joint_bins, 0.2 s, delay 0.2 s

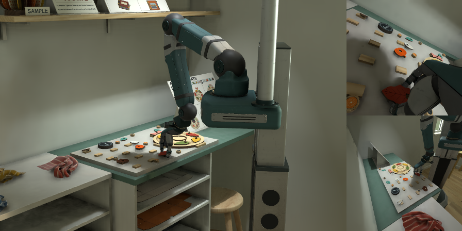R joints 44 61 139 -58 16, 327 -225 33, 14 10 -99, 55 -84 0, 24, tips 15 19 125, 15 74 125, 6 43 74. Torso joints 767. Base. Camera 65 1711 676, 11 -96 -24, -99 -12 0

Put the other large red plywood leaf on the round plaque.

128 127 129 129 128 23 128 129 128 128 128 128 128 128 127 128 128 128 128
